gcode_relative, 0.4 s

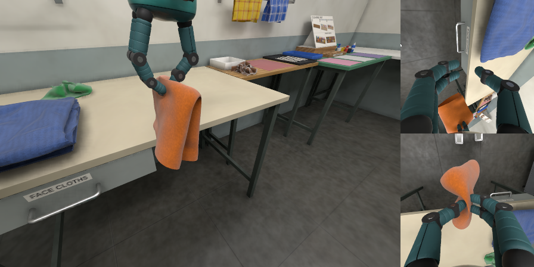R 440 -136 977, 0 11 -99, 0 99 11, 5, tips 0 -10 143, 12 11 145, -12 11 145. L 467 159 934, 46 -30 -84, 88 1 48, 28, tips 0 23 145, 12 -22 147, -12 -22 146. Base. Head -31 34. Camera 183 -46 1060, 70 -43 -56, -52 -85 0

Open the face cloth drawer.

T1 G91 G1 X0.0 Y0.0 Z0.0 A0.0 B0.0 C0.0 S0.0
T2 G91 G1 X0.0 Y0.0 Z0.0 A0.0 B0.0 C0.0 S27.9
M100 (base) -14.6 34.3 0.0
